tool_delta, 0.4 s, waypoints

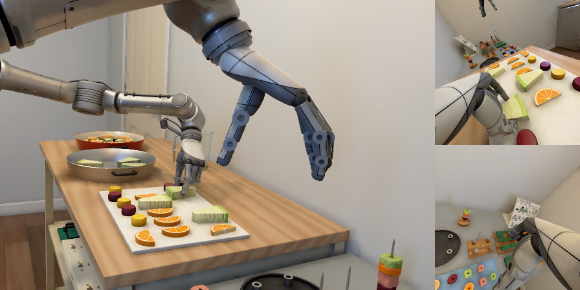R 77 113 505, 0 100 0, 96 0 -27, 104, tips 9 -10 133, 25 112 135, 7 113 135, -11 113 131. L -87 346 1115, -23 96 -12, -43 1 90, 30, tips 13 -19 134, 16 -83 135, 7 -47 80, -11 -44 71. Base. Camera 385, 1 19 98, 100 -7 0

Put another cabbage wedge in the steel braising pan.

R500500500 L498501508500500500493t501496500i500506500m500499499r500500499 B500500500
